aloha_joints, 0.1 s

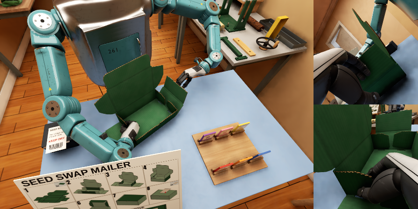R joints 63 21 -62 51 109 -108 -51, 403 -147 31, -77 -10 -63, -14 99 1, 0, tips 13 40 124, 21 51 126, 4 52 125. L joints 52 70 -71 105 157 -48 -105, 395 183 90, 4 -63 -78, -6 78 -63, 40, tips 15 -20 124, 21 -74 125, 4 -74 125. Torso joints 256. Base. Camera 759 -196 667, -48 31 -82, 54 84 0
[0.908, 1.225, -1.235, 1.829, 2.748, -0.837, -1.840, 0.41, 0.015, -0.020, 0.124, 0.021, -0.074, 0.125, 0.004, -0.074, 0.125, 1.107, 0.360, -1.076, 0.892, 1.894, -1.881, -0.897, 0.00, 0.013, 0.040, 0.124, 0.021, 0.051, 0.126, 0.004, 0.052, 0.125, 0.256, 0.000, 0.000, 0.000]

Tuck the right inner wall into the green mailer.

[0.893, 1.187, -1.171, 1.886, 2.662, -0.776, -1.722, 0.41, 0.015, -0.020, 0.124, 0.021, -0.074, 0.125, 0.005, -0.075, 0.125, 1.093, 0.335, -1.088, 0.815, 1.899, -1.909, -0.915, 0.00, 0.018, 0.065, 0.113, 0.019, 0.034, 0.118, 0.005, 0.044, 0.120, 0.255, 0.000, 0.000, 0.000]
